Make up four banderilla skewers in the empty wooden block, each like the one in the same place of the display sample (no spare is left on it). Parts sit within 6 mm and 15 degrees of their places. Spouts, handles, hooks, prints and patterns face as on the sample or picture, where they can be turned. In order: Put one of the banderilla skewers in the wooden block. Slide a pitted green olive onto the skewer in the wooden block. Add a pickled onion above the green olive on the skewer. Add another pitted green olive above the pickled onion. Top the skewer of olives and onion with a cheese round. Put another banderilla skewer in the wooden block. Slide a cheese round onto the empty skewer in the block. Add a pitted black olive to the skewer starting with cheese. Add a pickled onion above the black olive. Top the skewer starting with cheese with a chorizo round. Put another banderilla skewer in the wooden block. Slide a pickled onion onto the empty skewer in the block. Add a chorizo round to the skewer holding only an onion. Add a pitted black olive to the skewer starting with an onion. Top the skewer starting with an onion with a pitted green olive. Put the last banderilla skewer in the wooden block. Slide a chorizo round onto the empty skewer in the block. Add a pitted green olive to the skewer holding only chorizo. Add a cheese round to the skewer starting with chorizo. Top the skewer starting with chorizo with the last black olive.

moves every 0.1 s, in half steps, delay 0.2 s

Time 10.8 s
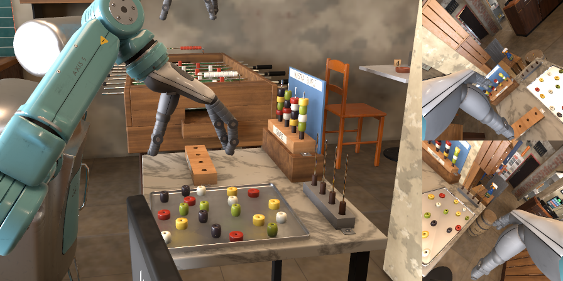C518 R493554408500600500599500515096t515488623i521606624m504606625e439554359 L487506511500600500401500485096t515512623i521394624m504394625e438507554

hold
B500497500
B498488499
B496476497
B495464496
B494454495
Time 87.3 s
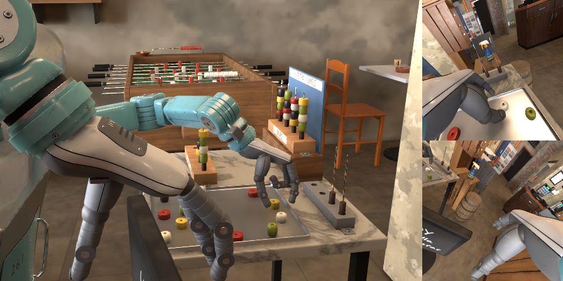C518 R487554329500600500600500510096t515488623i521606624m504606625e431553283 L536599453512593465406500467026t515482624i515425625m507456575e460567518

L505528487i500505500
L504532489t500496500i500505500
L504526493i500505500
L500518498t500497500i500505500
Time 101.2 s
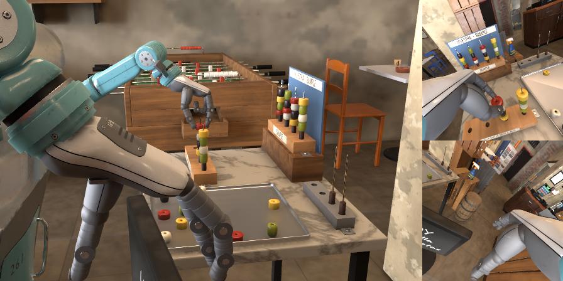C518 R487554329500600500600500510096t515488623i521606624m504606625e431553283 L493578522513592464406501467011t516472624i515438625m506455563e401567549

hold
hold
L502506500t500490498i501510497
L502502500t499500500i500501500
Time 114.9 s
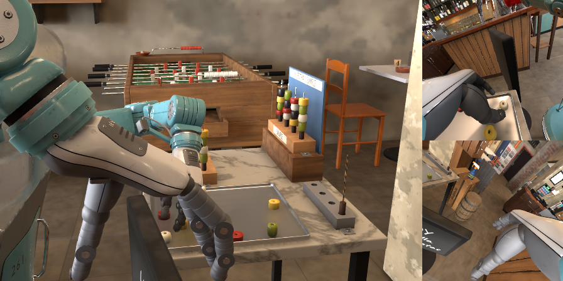C518 R487553329500600500600500510096t515488623i521606624m504606625e431553283 L481598432467593482451500587026t515481624i515425625m507457574e455574525

L495510497t500495500i500505500
L487520495
L487528493i500505500
L491530496t500496500i500505500
L495526497i500505500
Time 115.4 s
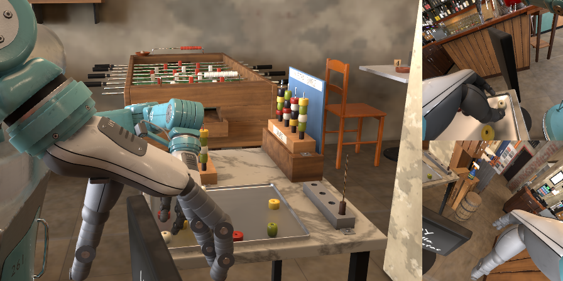C518 R487554329500600500600500510096t515488623i521606624m504606625e431553283 L479601432468593482451500587020t515477624i515429625m507457574e454575525

L498518500t500497500i500505500
L500510500t500497500i500505500
Lt499497500i500505500
Lt499496500i500505500
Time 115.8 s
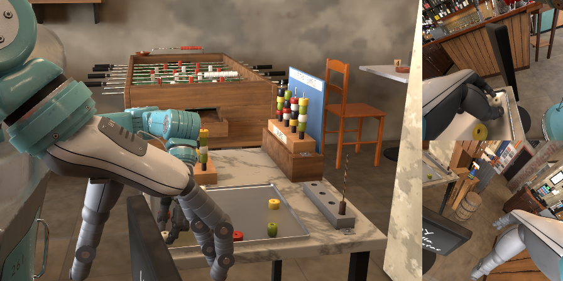C518 R487554329500600500600500510096t515488623i521606624m504606625e431553283 L479606431468593482451500587013t516474624i515435625m507457574e454577526

Lt500496500i501505500
Lt500498500i500503499
Lt501493498i501508497m500500498
Lt502487496i502513495m500500497
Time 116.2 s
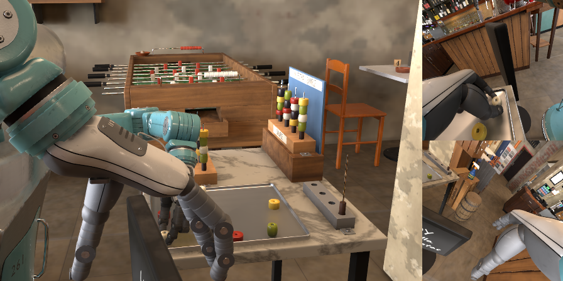C518 R487554329500600500600500510096t515488623i521606624m504606625e431553283 L479606431468593482451500587009t515472625i516439626m507457574e454577526

Lt502485495i502513495m500500497
Li502514496m500500497
Lt501486496m500500497
Li502514495m500500497
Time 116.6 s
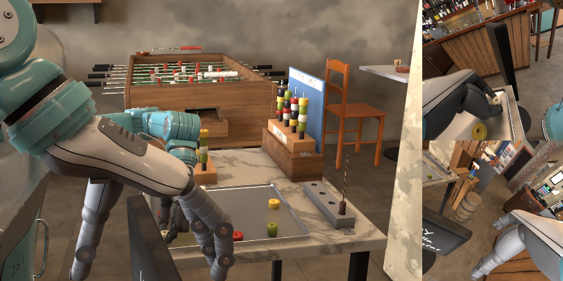C518 R487554329500600500600500510096t515488623i521606624m504606625e431553283 L479606431468593482451500587006t515470624i516441625m507457571e454577526

L500488502m500500497
L500466508500496500500
L504448531500486500500m500500497e479468524
L507444565500478500500e451466547
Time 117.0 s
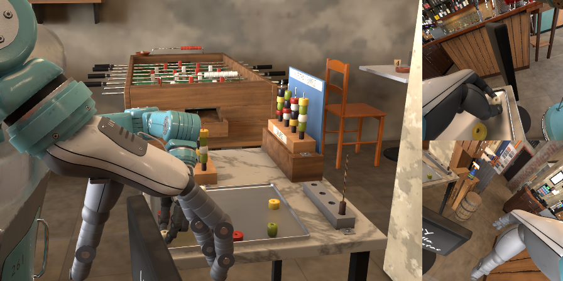C518 R487554329500600500600500510096t515488623i521606624m504606625e431553283 L478604432468593482451500587006t515470624i516441625m507456567e454576526

L507444591500472500500m500500497
L509448604500468502500
L510452606500468502500
L510452606500468500500t502487496m500499499
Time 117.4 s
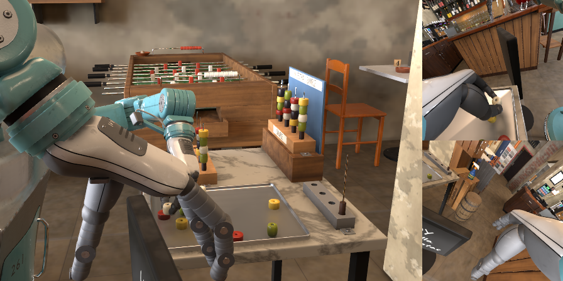C518 R487553329500600500600500510096t515488623i521606624m504606625e431553283 L480592448472593475434500575006t515470624i516441625m507456564e441570537

L510452608500468500500
L510452608502468500500
L510454606502468500500
L511454604500468500500
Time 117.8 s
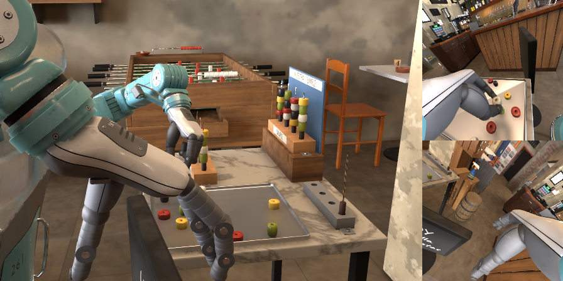C518 R487554329500600500600500510096t515488623i521606624m504606625e431553283 L483583468478593470420501560007t515470624i516441625m507456563e426568545

L510454606500468500500
L510452606502466500500e459486510
L510452606502466500500e466486507
L510454606500468500500
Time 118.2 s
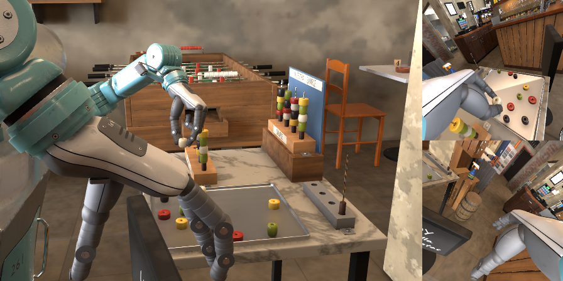C518 R487554329500600500600500510096t515488623i521606624m504606625e431553283 L485573490485593465408500540007t515470624i516441625m507455563e416565548

L510460608500468500500
L509464610502468500500
L509472612502468500500
L511482613502468500500
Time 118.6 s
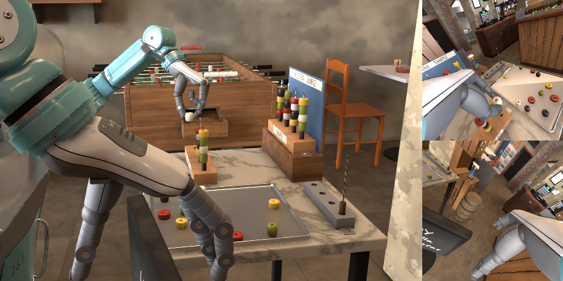C518 R487554329500600500600500510096t515488623i521606624m504606625e431553283 L488564512494592462402500517007t515470624i516441625m507455563e412564548

L511496604502472500500
L510508586502478500500
L508514559502488500500
L504512529
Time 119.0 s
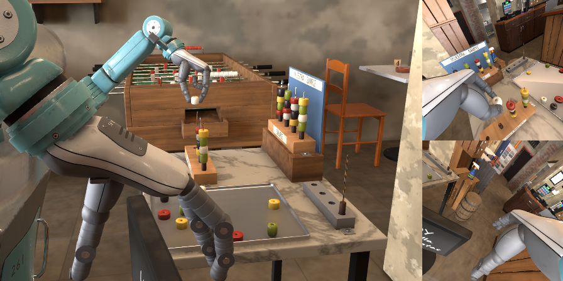C518 R487553329500600500600500510096t515488623i521606624m504606625e431553283 L490561535501593462400500496007t515470624i516441625m507455563e411564548

hold
hold
hold
hold
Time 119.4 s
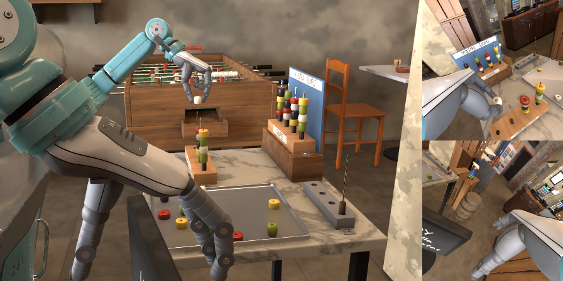C518 R487554329500600500600500510096t515488623i521606624m504606625e431553283 L491563540502593463400500493007t515470624i516441625m507455563e411564548

hold
L500500498
hold
hold
hold
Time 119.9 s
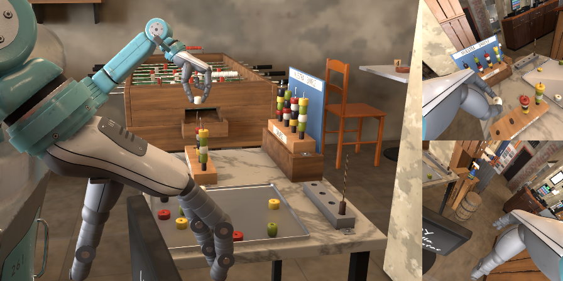C518 R487554329500600500600500510096t515488623i521606624m504606625e431553283 L491563540502593463400500493007t515470624i516441625m507455563e411564548

L501510488
L498516479
L498520481500498500500
L498518491t503486496
L500518498
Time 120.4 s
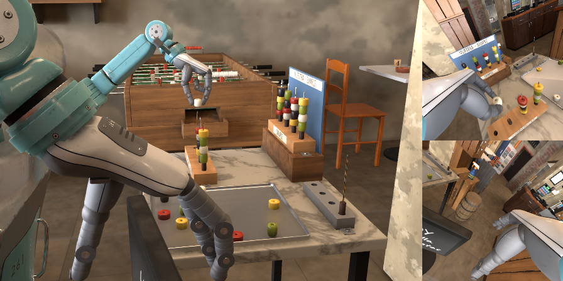C518 R487554329500600500600500510096t515488623i521606624m504606625e431553283 L491565537502593463400500493007t515470624i516441625m507455563e409565549

L500518502
L500524502
L500534500
L500550500
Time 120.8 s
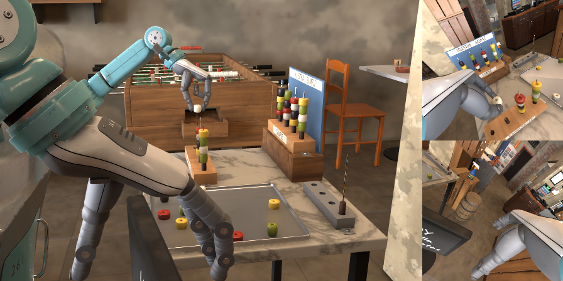C518 R487553329500600500600500510096t515488623i521606624m504606625e431553283 L491569537503593463400500492007t517470624i516441625m507455563e406566549

L500566500
L500576500
L500578500
L500574500t499486496i502512496
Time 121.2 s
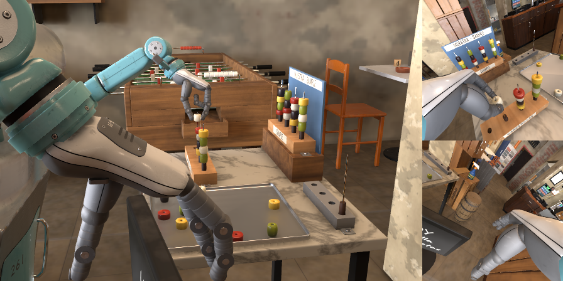C518 R487554329500600500600500510096t515488623i521606624m504606625e431553283 L491580537503593463400500492007t517470624i516442625m507455563e401568549

L500566500
L500552500
L500538500
L500524500
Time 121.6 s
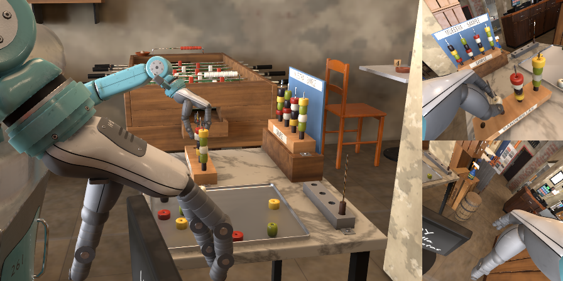C518 R487554329500600500600500510096t515488623i521606624m504606625e431553283 L491592537503593463400500492007t516470624i516441625m507455563e396568549

hold
hold
hold
L500504500t500493498i501506498
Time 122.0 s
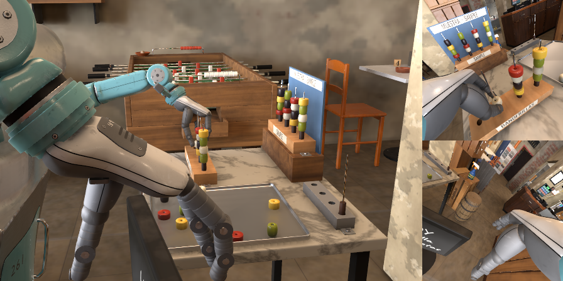C518 R487554329500600500600500510096t515488623i521606624m504606625e431553283 L491594537503593463400500492007t516470624i516441625m507455563e396568549

L500502500t501500500i500501500
Lt500501500i500499500
L500500500t500501500i500499500
L500498500t500502500i500498500
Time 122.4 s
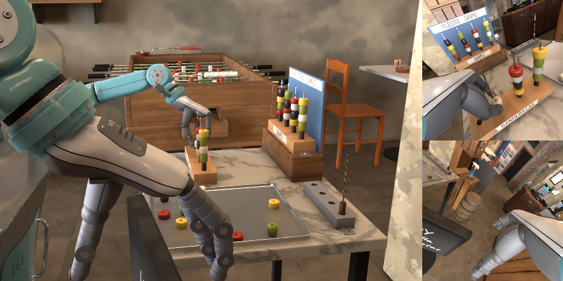C518 R487554329500600500600500510096t515488623i521606624m504606625e431553283 L491594537503593463400500492008t516471624i516440625m507455563e396568549

L500492500t500502500i500498500
L500476498t500509500i500489500m500500503
L500454498500502500500t499513500i499485500m500501504
L501430496500504500500t499509500m499502508
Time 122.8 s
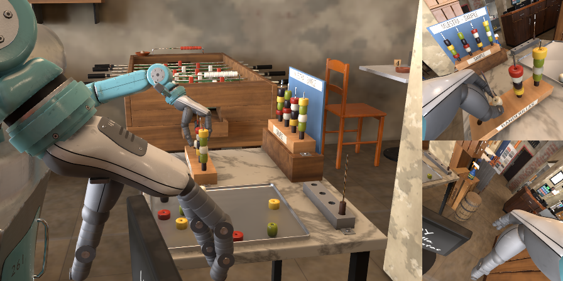C518 R487553329500600500600500510096t515488623i521606624m504606625e431553283 L491593537503593463400500492012t516474624i516437625m507455563e396568549

L502412492500504500500m499501507
L500406473500506500500i500498500m500500506
L498412451500506500500m500499503e539484498
L499430428500506500500e533482497
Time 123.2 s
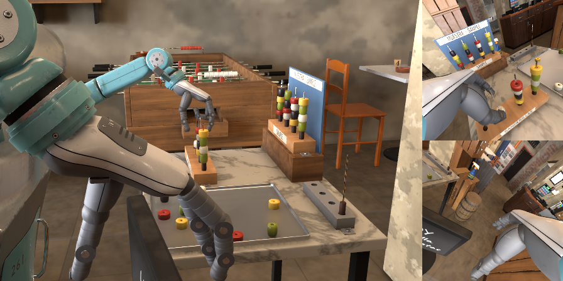C518 R487553329500600500600500510096t515488623i521606624m504606625e431553283 L491578535502593463400500495029t515484624i515423625m506457572e404567549

L498450412500506500500m500500501e529484498
L497474399500506500500e523492499
L498492395500506500500e519496498
L495510397498506500500e517498497
